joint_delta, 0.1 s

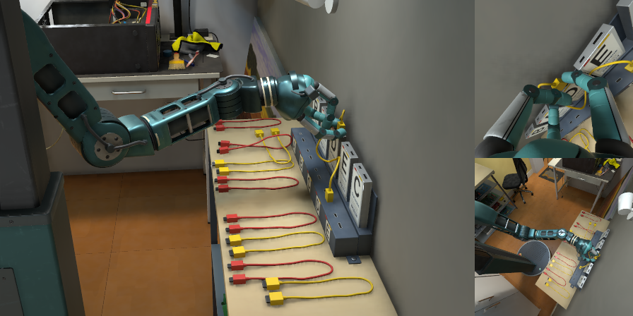R joints 64 21 79 -89 -28 -95, 258 -612 175, -2 -86 -51, 3 51 -86, 30, tips 0 22 125, 21 12 152, -21 12 152. Torso joints 670. Base. Camera -807 -291 688, 87 -9 -48, -10 -99 0

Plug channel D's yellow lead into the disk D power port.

R499495510508499490499t500500499i500500500m499501500 B500500500
